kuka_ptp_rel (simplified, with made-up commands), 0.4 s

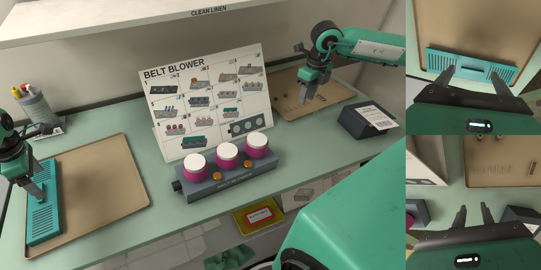R joints 81 67 -73 119 -88 100 49, 487 -337 121, -1 0 -100, 5 -100 0, 34. L joints 94 59 -95 74 93 -88 -77, 660 505 81, 0 -1 -100, -100 4 0, 90. Torso joints 547. Base. Camera 96 294 610, 62 -35 -70, -52 -85 -4

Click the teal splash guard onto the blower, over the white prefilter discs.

L: PTP_REL {A1 -0.63, A2 -0.80, A3 0.31, A4 -3.44, A5 -0.01, A6 0.15, A7 -4.32}
